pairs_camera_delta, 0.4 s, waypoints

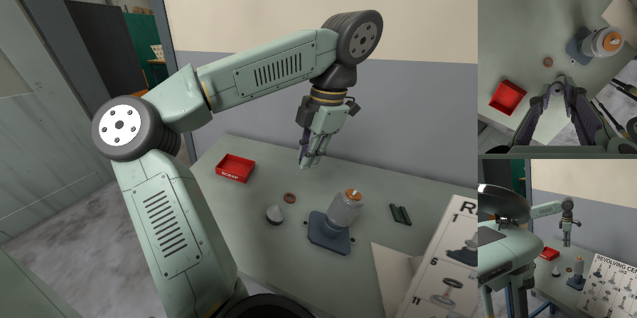R 173 -2 412, 0 78 63, 20 61 -76, 24. Base. Camera 481, 0 -78 -62

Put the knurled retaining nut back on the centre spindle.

position x=+77 y=+28 z=-60 rotation rx=-0.3 ry=-13.8 rz=-10.8 grip=-11 | base forward=+0 left=+0 turn_left=+0.0
